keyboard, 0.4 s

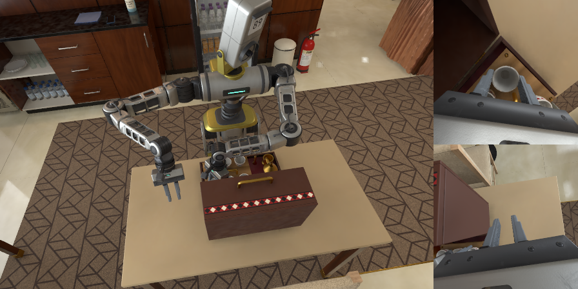R -201 846 450, 12 87 -47, -97 0 -24, 24. L -55 989 590, -13 98 -11, -63 0 78, 52. Base. Camera 1105, -4 77 64, 100 5 0

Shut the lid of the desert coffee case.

L> r1 z11
